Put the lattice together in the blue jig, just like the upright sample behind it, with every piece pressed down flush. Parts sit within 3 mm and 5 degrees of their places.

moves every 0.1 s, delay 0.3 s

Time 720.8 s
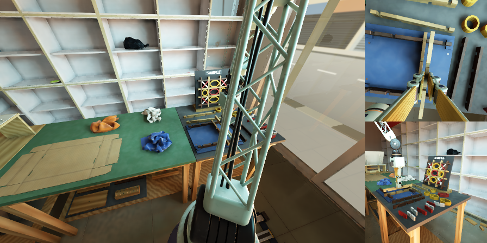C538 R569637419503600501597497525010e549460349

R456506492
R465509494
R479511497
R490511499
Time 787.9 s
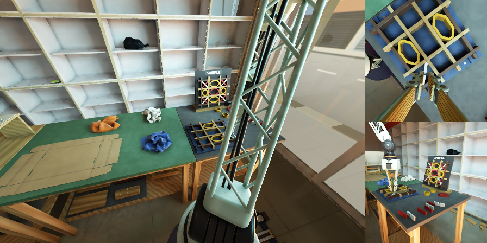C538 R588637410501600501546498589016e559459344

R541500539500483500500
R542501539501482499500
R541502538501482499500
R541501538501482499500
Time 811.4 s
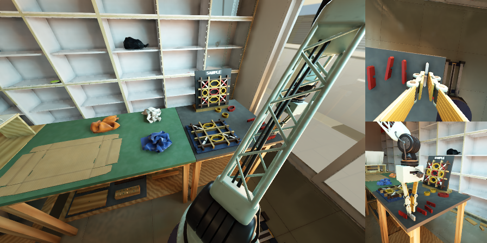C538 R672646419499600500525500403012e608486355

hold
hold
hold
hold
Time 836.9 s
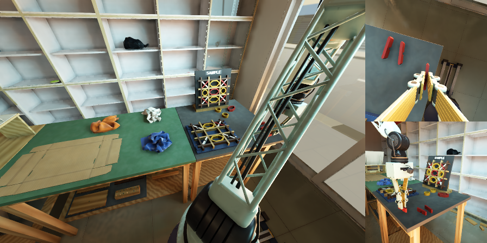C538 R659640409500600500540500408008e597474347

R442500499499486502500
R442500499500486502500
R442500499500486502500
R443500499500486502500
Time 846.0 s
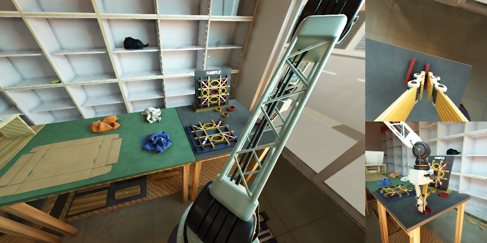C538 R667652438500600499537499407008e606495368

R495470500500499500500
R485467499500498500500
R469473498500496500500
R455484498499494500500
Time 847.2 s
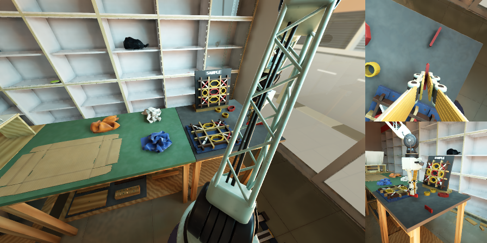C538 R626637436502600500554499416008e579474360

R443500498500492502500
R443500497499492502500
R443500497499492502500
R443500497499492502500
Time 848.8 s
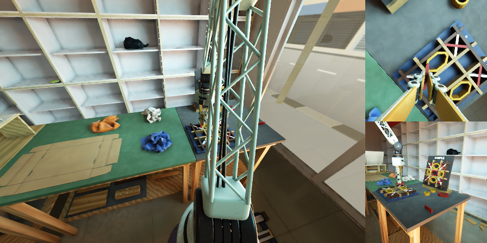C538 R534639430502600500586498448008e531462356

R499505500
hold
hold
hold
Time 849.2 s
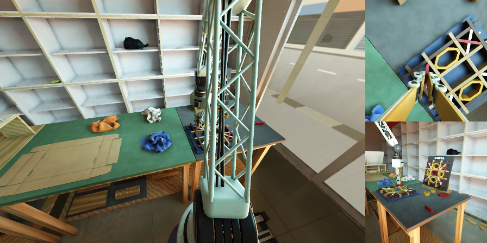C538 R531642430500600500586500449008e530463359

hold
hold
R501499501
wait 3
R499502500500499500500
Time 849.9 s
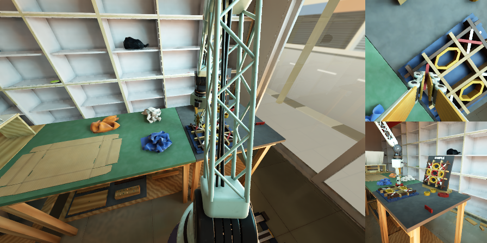C538 R532642430500600500586500449008e530463359

R498503500
R499506500
R500507500
R500508500
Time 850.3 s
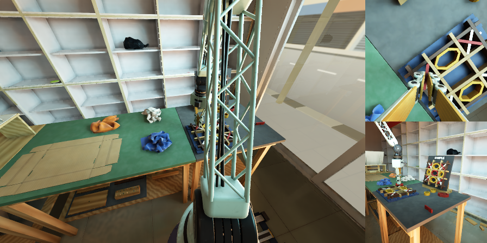C538 R531643430500600500587500450008e530464359

R500508500
R500508500
R500508500
R500505500
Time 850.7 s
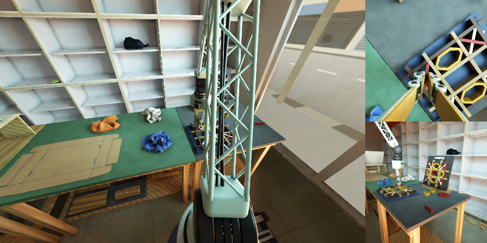C538 R531646430500600500587500450008e530465362

hold
hold
R500502500500500500510
R500502500500500500507
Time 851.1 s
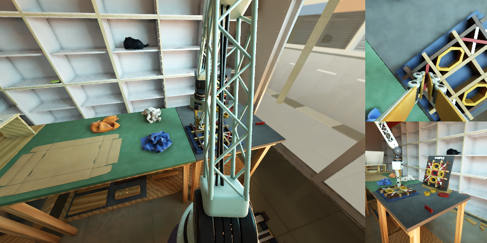C538 R531647430500600500587500450008e530466363

hold
hold
R500499500
R500493500
R500491500500500499485
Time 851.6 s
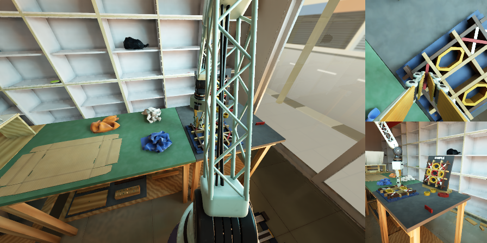C538 R531647430500600500587500450014e530466363

R500493500
hold
hold
R500503500
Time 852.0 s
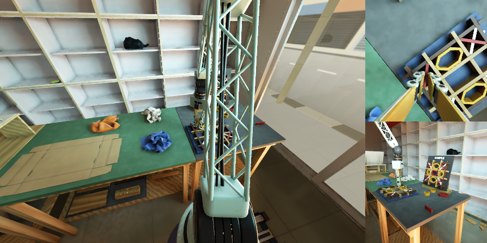C538 R531645430501600500586500450000e529465361

R500508500
R500511500
R500509500
R500505501
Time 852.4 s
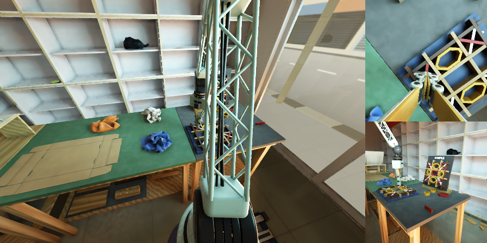C538 R531646430501600500587499450000e529465362

hold
hold
R501497501
R504491501500501500500
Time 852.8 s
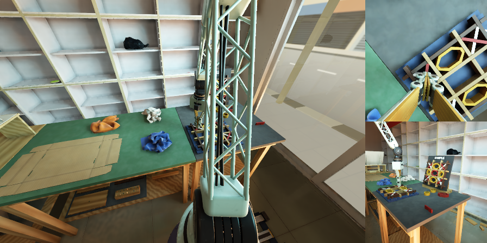C538 R531648430501600500587499450000e529466363

R518485502500503500500
R533485505500506500518
R546490507500509501500
R553496508500510500500
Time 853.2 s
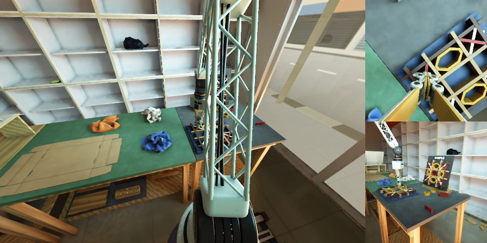C538 R534644431501600500586499448000e531465361

R557499508500511500500
R557500509500511499500
R558500509500511498500
R557500508500511498500
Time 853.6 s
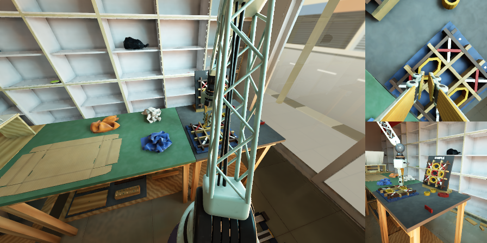C538 R555642434499600500578501437018e543465361

R557501508500511498500
R557501508500511498500
R557501509500511497500
R557500509500511497500
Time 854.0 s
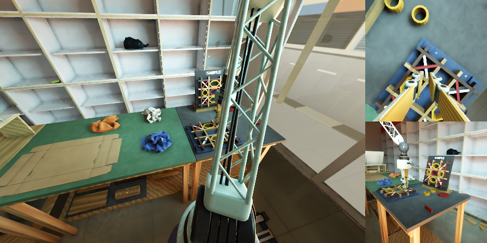C538 R578642438498600500567501426018e556469363

R558500509500511498500
R557500509500510498500
R558501509501510498500
R557501509501511498500
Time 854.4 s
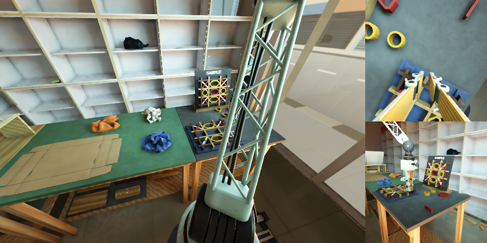C538 R605641442498600499553500415018e569474366

R557500508501511498500
R556500509500511497500
R557501509500511497500
R556501510500510498500
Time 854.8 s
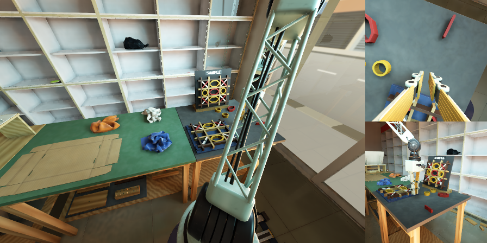C538 R625641445498600500541500409018e582480367

R556502509501510498500
R554503508501510498500
R547506507501509498500
R537510507501507498500
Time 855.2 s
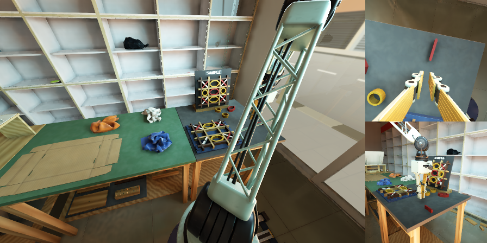C538 R649642448498600499527499404018e594489370

R522512504
R510511502501502498500
R502506501
R500503501
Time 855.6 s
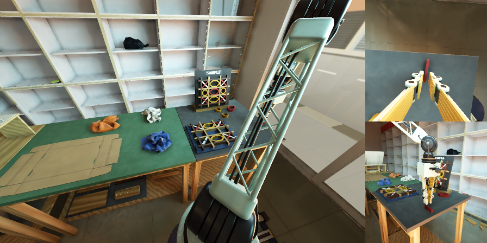C538 R664645450498600499517499401018e604497373

hold
R499500500500500499500
hold
hold
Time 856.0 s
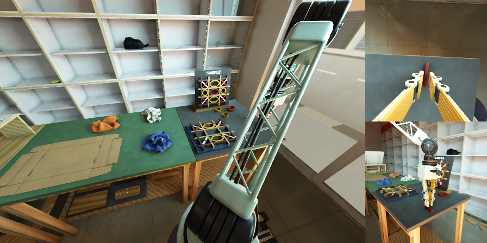C538 R665647451500600500516500401018e604498373

R499504501
R499507501
R499511500
R500512500
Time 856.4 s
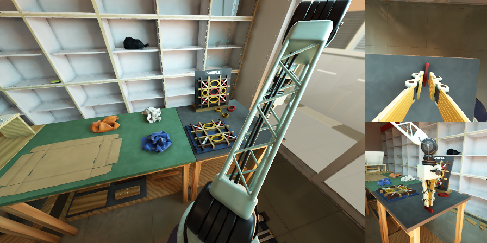C538 R665648451500600500516500401018e604498373

R500510500
R500507500
hold
hold
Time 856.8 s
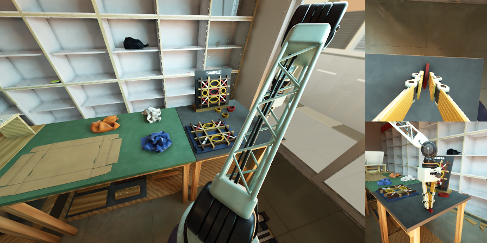C538 R665652451500600500516500401018e605500375

hold
R500500500500500500482
hold
hold
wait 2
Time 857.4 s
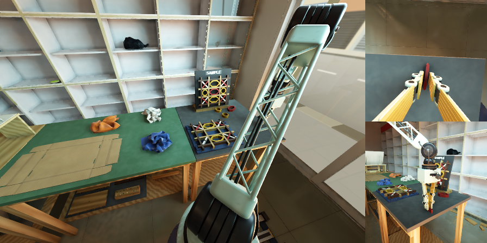C538 R665652451500600500516500401018e605500375

hold
R500496500
R500490500
R498480499
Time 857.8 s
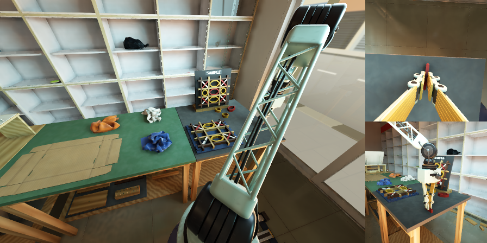C538 R665652451500600500516500401008e605500375

R495470498
R485468493500502500500
R471473488500505500500
R459484482499507501500
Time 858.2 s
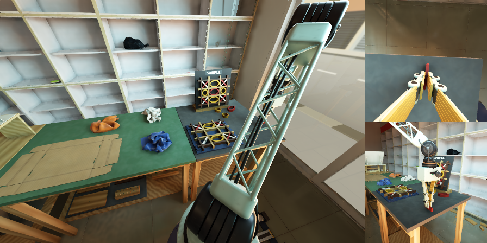C538 R664647451500600500516500401008e603496372

R452491479499508501500
R450497477498508501500
R448499477498508501500
R448500477498508502500
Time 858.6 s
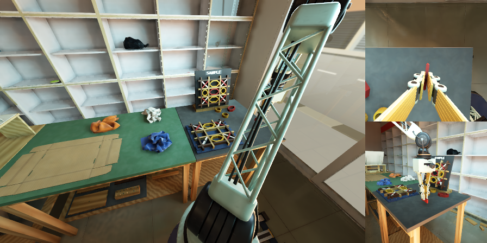C538 R649637444501600501507501400008e592484365

R448500477499508502500
R448500477499508502500
R448500477499508502500
R448500477498508502500
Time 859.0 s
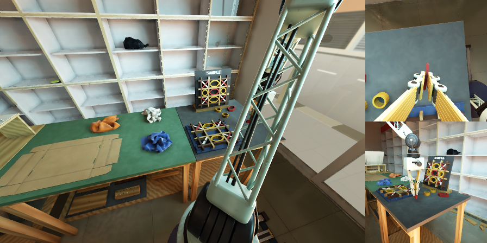C538 R627637434502600501495501400008e580474359

R448500476498508502500
R448500477499508502500
R448500477499508502500
R448500477499508502500
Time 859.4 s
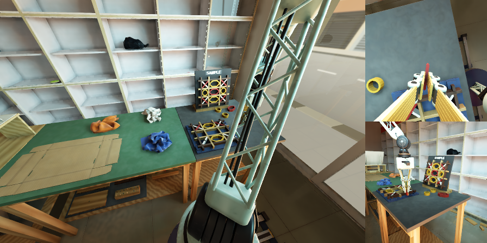C538 R609637426502600501485501401008e568466353

R448500478499508502500
R448500477499508503500
R448500477499508503500
R448500477499508503500
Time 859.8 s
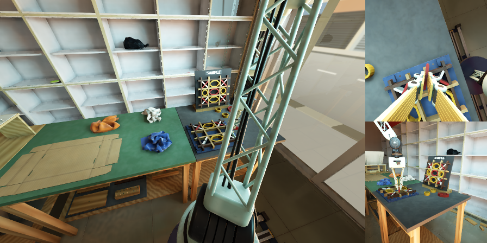C538 R587637416502600500474501404008e556460347

R448500477499508502500
R449500478499508502500
R450501478499508502500
R454504480499507503500
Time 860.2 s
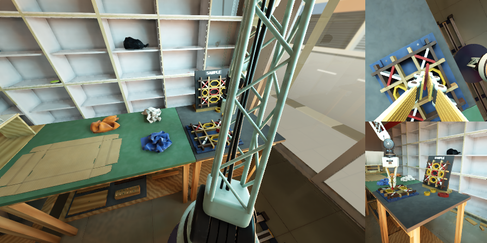C538 R563637405502600501461501408008e545455341

R461508483499506503500
R473511489499504503500
R486511494
R495509498499501502500
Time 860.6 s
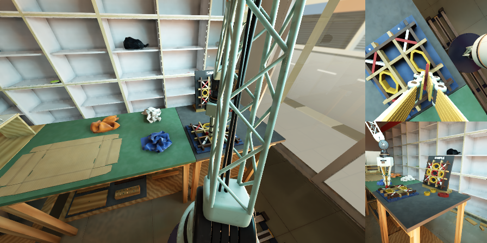C538 R546638398502600501453502412008e535452337

hold
hold
hold
hold
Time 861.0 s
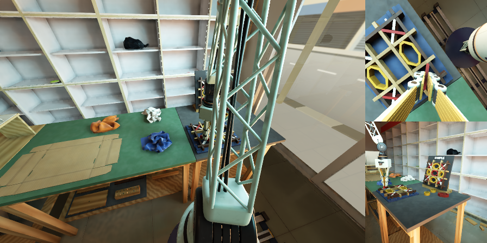C538 R540642395500600499450500414008e534454340

R500502501
R499503501
R499506501
R500507500
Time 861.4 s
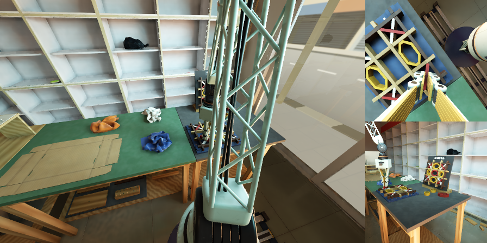C538 R540642396500600499450500414008e534454340

R500508501
R500507500
R500507500
R500507500
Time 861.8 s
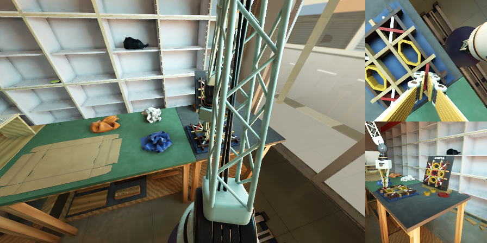C538 R540645396500600499450499414008e535455343

hold
hold
R500501500
hold
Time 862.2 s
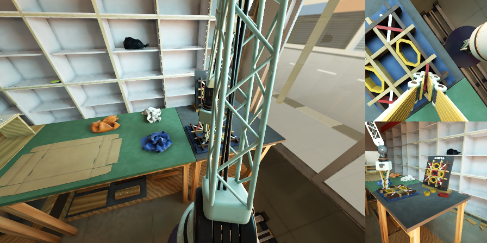C538 R540647396500600499450499414008e535456345

R500501500500500500510
R500501500500500500507
hold
hold
R500501501500500500496
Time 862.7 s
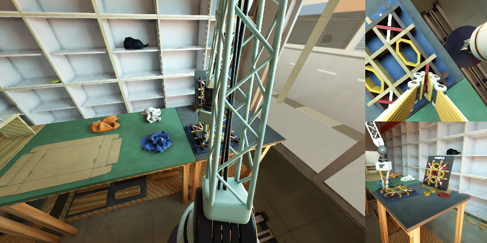C538 R540647396500600500450500414009e535456345

hold
hold
R500501500
hold
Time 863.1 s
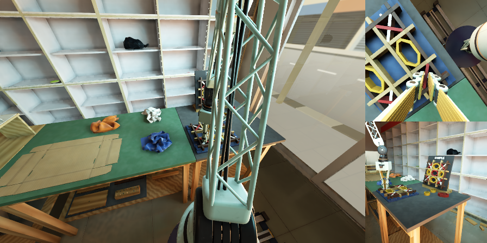C538 R540647396500600500450500414013e535456345

R500496500
R500492500500500500493
R500492500500500500487
hold
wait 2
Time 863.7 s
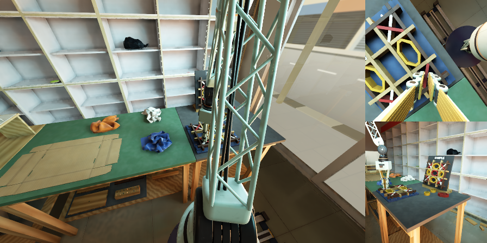C538 R540645396500600500450500414013e535455343

hold
R500501500
R500505500
R500510500
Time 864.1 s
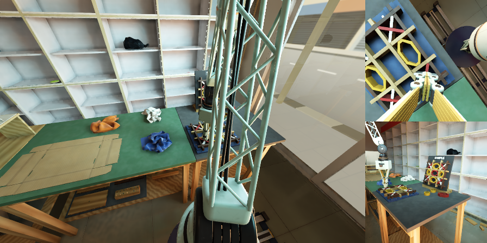C538 R540645396500600500450500414000e535455343

R500510500
R500507500
hold
hold
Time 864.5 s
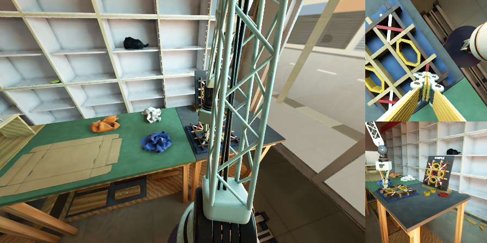C538 R540648396500600500450500414000e535456346

R500498500
R501491502
R507479509
R514473519500499500540
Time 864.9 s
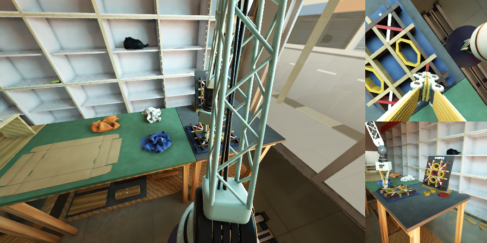C538 R540648396500600500450500414000e535456345

R522478530500499500540
R527488540500498500540
R531496545499498500540
R533499547500498500540
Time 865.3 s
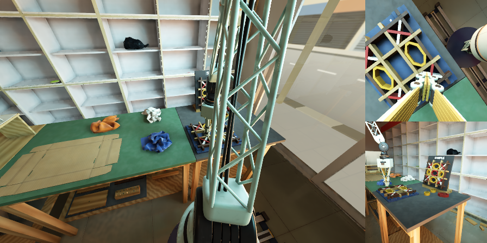C538 R547638405500600500451500413011e537454341

R534501547501498499537
R534500546501498499500
R533501547501498499500
R533501547502498498500
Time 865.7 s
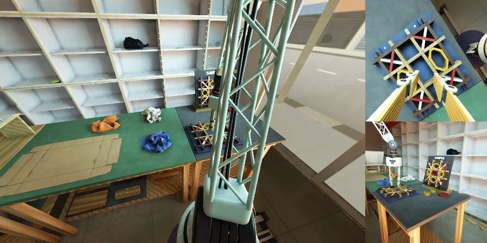C538 R558637422499600499453498412061e544460351

R534501547502498498500
R534500547502498498500
R533501547502498499500
R533501547502498499500
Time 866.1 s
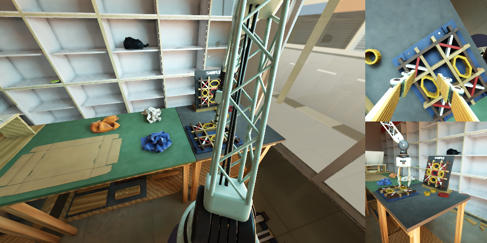C538 R572637441499600498456498410069e551468363

R533501547502498499500
R533501547502498498500
R532504545502498498500
R529508542
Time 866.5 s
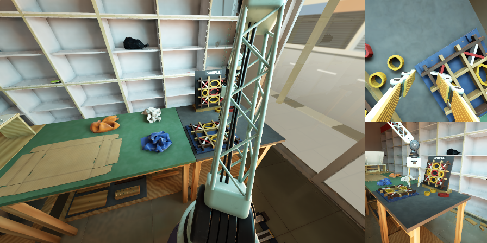C538 R585637460499600498458497409069e559478375

R524515534502499499500
R518519525503499499500
R510519514
R504514506
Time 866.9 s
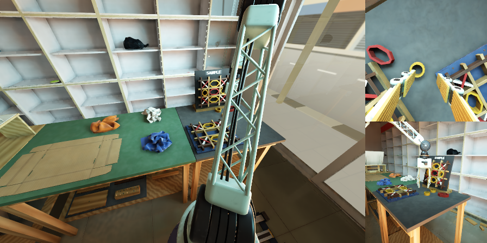C538 R597640477499600497460497408069e566490386

R500508501
hold
hold
hold
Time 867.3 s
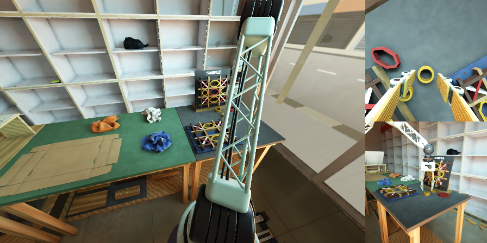C538 R600646481500600499461499408069e568495390

R499504500
R499507500
R499511500
R500512500
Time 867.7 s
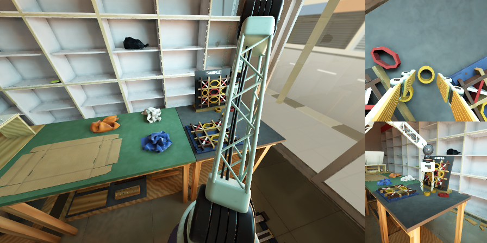C538 R600646481500600500461500408069e568494390

R500510500
R500507500
R500503500
hold
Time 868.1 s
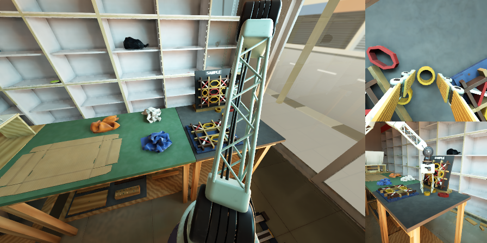C538 R599651481500600500461500408069e568496391

hold
R500500500500500500480
R500500500
hold
hold
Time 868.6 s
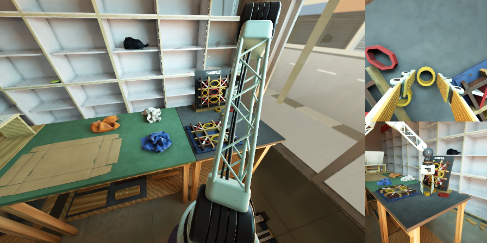C538 R599652481500600500461500408069e568497392

hold
hold
R500497500
R500492500
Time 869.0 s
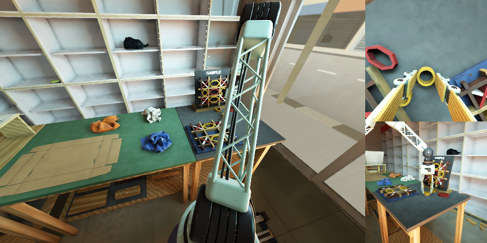C538 R599652481500600500461500408057e568497392

R500482499
R499472497
R496468488
R491473475499499500500
R487482462499498500500
